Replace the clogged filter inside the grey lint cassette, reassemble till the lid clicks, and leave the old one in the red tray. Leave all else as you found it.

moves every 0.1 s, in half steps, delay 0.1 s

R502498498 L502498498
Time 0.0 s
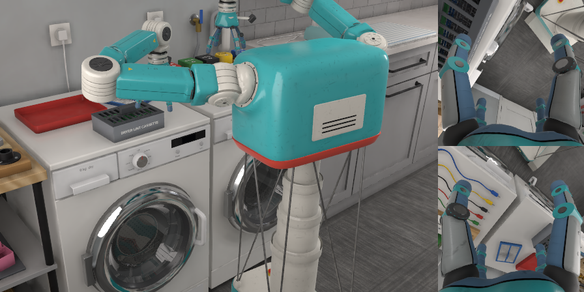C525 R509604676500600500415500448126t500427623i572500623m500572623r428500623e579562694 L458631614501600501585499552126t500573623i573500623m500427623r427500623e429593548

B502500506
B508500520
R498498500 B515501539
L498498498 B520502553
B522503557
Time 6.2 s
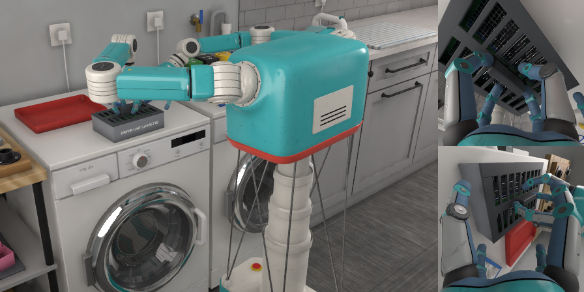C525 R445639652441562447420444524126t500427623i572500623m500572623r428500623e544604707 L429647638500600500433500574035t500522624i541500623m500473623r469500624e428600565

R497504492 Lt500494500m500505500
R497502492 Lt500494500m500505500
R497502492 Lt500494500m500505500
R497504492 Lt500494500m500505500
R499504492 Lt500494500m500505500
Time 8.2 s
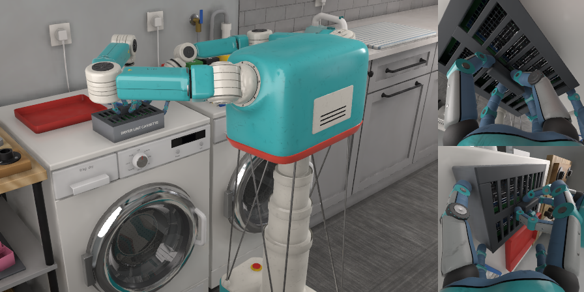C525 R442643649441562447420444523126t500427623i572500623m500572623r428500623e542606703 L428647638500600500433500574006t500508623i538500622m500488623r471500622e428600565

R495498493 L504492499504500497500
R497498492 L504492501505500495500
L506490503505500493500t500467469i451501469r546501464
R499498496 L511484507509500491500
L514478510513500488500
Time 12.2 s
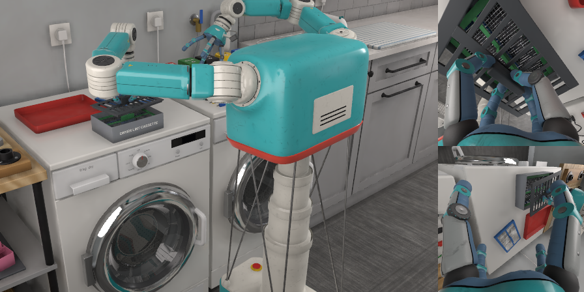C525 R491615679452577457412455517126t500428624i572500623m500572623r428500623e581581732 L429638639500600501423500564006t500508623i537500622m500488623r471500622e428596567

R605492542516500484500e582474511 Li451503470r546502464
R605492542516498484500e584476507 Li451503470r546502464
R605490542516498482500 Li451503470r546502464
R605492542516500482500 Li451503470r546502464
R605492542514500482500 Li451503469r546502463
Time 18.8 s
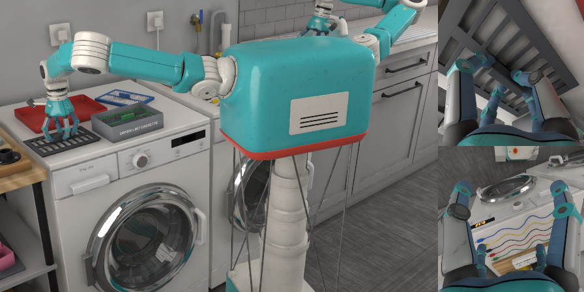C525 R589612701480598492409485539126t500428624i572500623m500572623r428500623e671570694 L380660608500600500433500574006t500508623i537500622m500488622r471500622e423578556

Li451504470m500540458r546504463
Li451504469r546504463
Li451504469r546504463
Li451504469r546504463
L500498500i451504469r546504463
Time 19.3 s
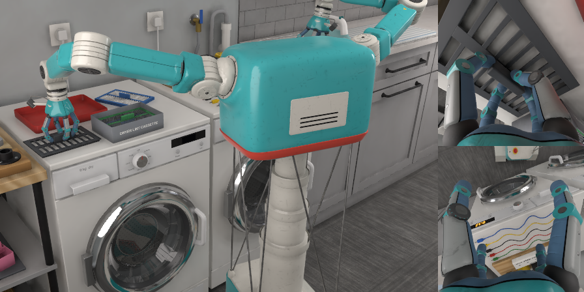C525 R589612701480598492409485539126t500428624i572500623m500572623r428500623e671570694 L380660608500600500433500574006t500508623i537500622m500488622r471500622e423578556

Li451504469r546504463
Li451504469r546504463
Li451504469r546504463
Li451505469r546504463
Lt500476483i461502482m500532473r538502477
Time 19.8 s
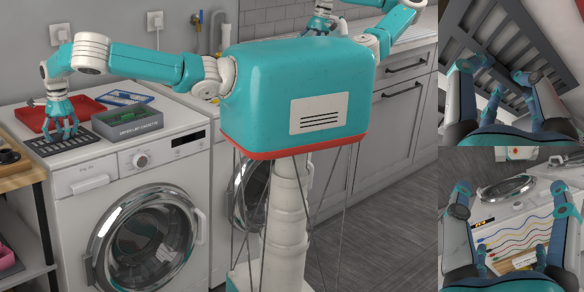C525 R589612701480598492409485539126t500428624i572500623m500572623r428500623e671570694 L380660608500600500433500574006t500508623i537500622m500488622r471500622e423579556

L500500500t500492496i487501497m500511494r513501496
Lt500501500i501500500m500499500r499500500
Lt500502500i502500500m500498500r498500500
Lt500503499i502500500m500498499r498500500
L500496498t500505499i503500500m500496499r497500500
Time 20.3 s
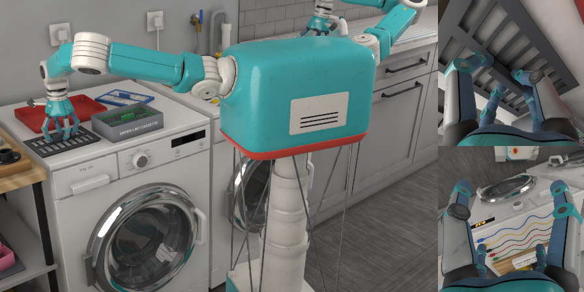C525 R589612701480598492409485539126t500428624i572500623m500572623r428500623e671570694 L380660608500600500433500574011t500510624i540500622m500485623r469500623e423579556

L500488498t500524499i513500500m500481500r487500500
L502466500t500529500i520500500m500475500r480500500
L506446503t500526500i519500500m500476500r480500500
L517430510500498500500i510500500m500485500r489500500
L530428516500492500500i501500500r498500500
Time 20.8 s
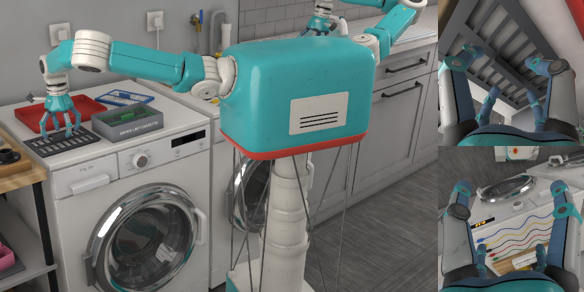C525 R589612701480598492409485539126t500428624i572500623m500572623r428500623e671570694 L381654609500600500433500574062t500539623i558500623m500463623r451500623e424576555

L546442526500478500500i496500500r503500500
L559458534500466500500i494500500r506500500
L574474542500462500500i494500500r507500500
L585484549500462500500i494500500r505500500
L590488554500460500500i493500500
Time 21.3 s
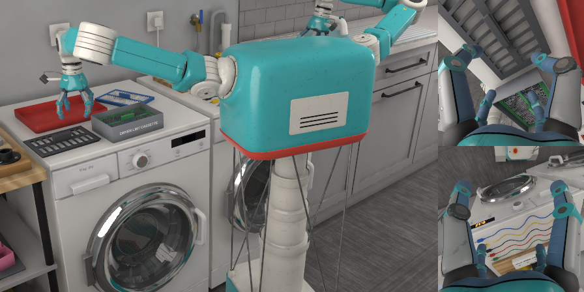C525 R589612701481598492409485539126t500428624i572500623m500572623r428500623e671570694 L394641616500600500418500558075t500545623i556500623m500456623r453500623e427571553

L590492554502460500500i493500500
L585496549502460500500i493500500
L579500546500460500500
L568502541500462500500
L557504535500466500500e482524531
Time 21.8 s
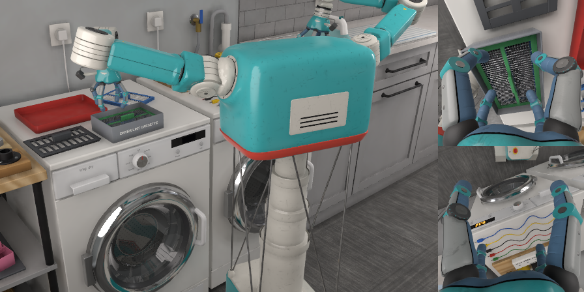C525 R589612701480598492409485539126t500428624i572500623m500572623r428500623e671570694 L418640630499600500403499525075t500545623i546500623m500456623r455500623e423576558

L541504523500474498500
L528502514502482500500
L515502506
L504498501500498500500
L500498500
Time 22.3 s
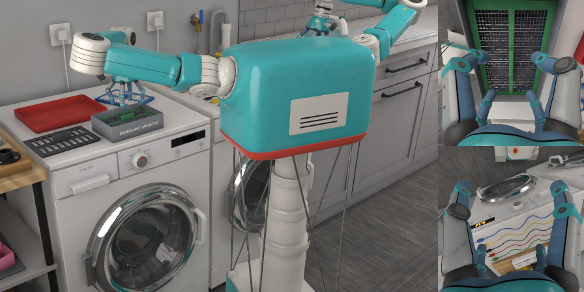C525 R589612701480598492409485539126t500428624i572500623m500572623r428500623e671570694 L428641636499600500400499505075t500545623i545500623m500456623r455500623e420581564

hold
Lt500495500i495500500m500505500r505500500
L500504500
L500510502500500498500t500495500i495500500m500505500r505500500
L500514502t500495500i495500500m500505500r505500500
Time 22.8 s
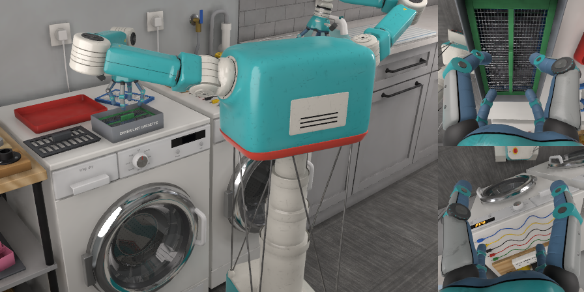C525 R589612701480598492409485539126t500428624i572500623m500572623r428500623e671570694 L428641636500600500400500505069t500541623i542500623m500459623r458500623e420581564

L502514502t500495500i495500500m500505500r505500500
L502514500t500495500i495500500m500505500r505500500
L500514498t500495500i495500500m500505500r505500500
L500514498t500495500i495500500m500505500r505500500
L500514500t500495500i495500500m500505500r505500500
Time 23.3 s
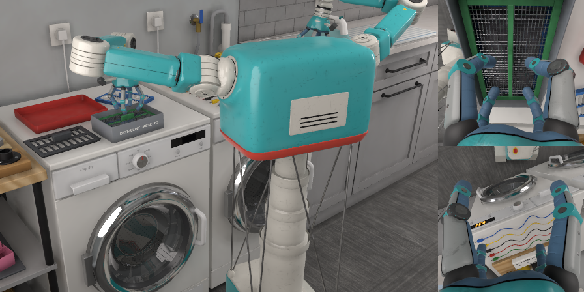C525 R589612701480598492409485539126t500428624i572500623m500572623r428500623e671570694 L428646637500600500400500505055t500534623i536500623m500466623r465500623e419583565

L500514500t500495500i495500500m500505500r505500500
L500512498t500495500i495500500m500505500r505500500
L502512498t500495500i495500500m500505500r505500500
L502510500t500495500i495500500m500505500r505500500
L500508500t500495500i495500500m500505500r505500500
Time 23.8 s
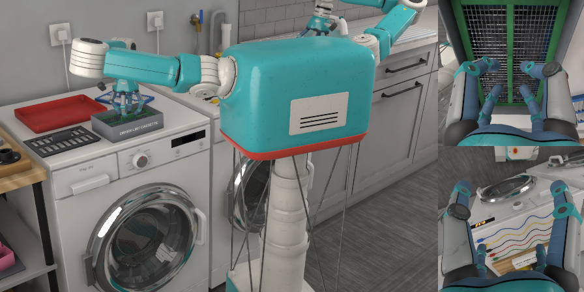C525 R589612701480598492409485539126t500428624i572500623m500572623r428500623e671570694 L428650636500600500400500505039t500526623i528500623m500473623r472500623e419584565

L500508500t500495500i495500500m500505500r505500500
L500506498t500495500i495500500m500505500r505500500
L500504498t500495500i495500500m500505500r505500500
L500502498t500495500i495500500m500505500r505500500
L502502500t500495500i495500500m500505500r506500500
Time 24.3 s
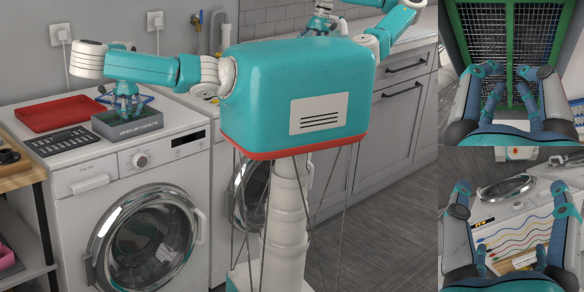C525 R589612701480598492409485539126t500428624i572500623m500572623r428500623e671570694 L428652637500600500400501505024t500518623i521500623m500480623r479500623e419585566

Lt500495500i495500500m500505500r506500500
Lt500495500i495500500m500505500r505500500
R500498498 Lt500495500i495500500m500501500r505500500
Lt500500499i495500500m500499500r506500500
Lt500501500i499500500r506500500
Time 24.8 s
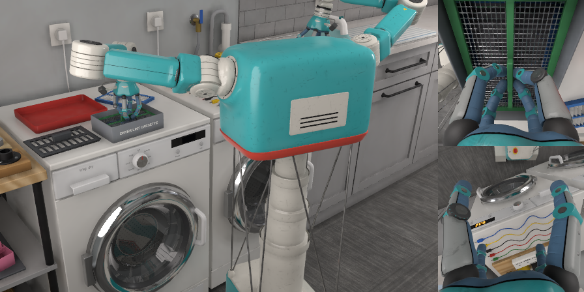C525 R589612701480598492409485539126t500428624i572500623m500572623r428500623e671570694 L428653637501600500400501505013t500512624i515500624m500485624r487500623e419585566

L500500498t500498499i497500499m500502499r502500499
Lt500490495i486500492m500514493r512500492
Lt500483491i476500485m500524486r522500485
Lt500480487i471500480m500528481r527500479
Lm500526483r526500481
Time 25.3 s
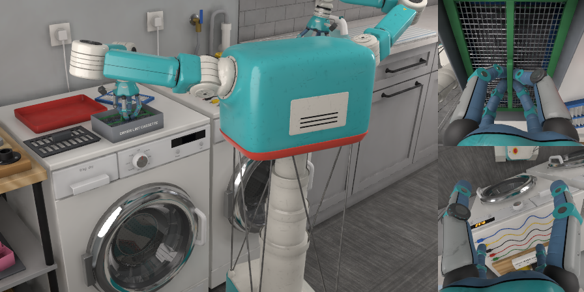C525 R589612701480598492409485539126t500428624i572500623m500572623r428500623e671571694 L428653637501600500400501505009t500510622i513500623m500487622r490500622e419585566

L500494500t500482488
L500484500
L500468500
L500444498
L495430495
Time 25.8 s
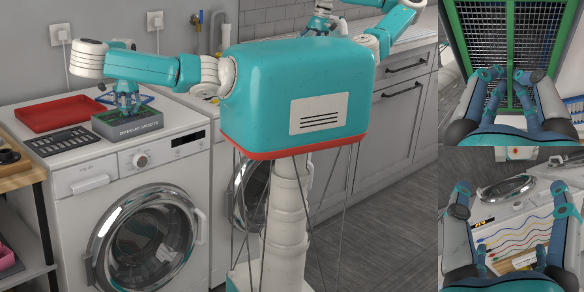C525 R589612701480598492409485539126t500428624i572500623m500572623r428500623e671570694 L428649637501600500400501505008t500509622i512500622m500487622r491500622e419584566

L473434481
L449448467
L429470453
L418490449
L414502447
